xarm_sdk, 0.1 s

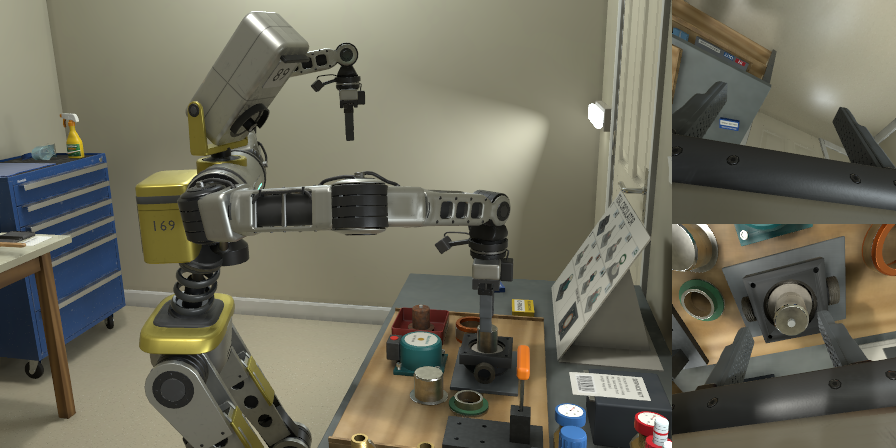R 546 -198 129, 0 0 -100, 27 96 0, 67. L 311 448 404, 0 0 -100, 0 100 0, 110. Base. Camera 287 -1325 615, -1 97 -25, 100 0 -4
right.set_servo_cartesian([545.8, -197.5, 128.5, -179.9, 0.1, 164.1])
right.set_gripper_position(519)
left.set_servo_cartesian([311.3, 448.4, 403.6, -179.9, 0.0, -179.9])
left.set_gripper_position(850)
base.move(0.0, 0.0, 0.0)

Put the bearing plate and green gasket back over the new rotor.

right.set_servo_cartesian([528.7, -234.2, 140.5, -179.9, -0.1, 164.1])
left.set_servo_cartesian([311.3, 447.9, 403.9, -180.0, 0.0, -179.9])
base.move(-0.1, -0.1, 0.0)
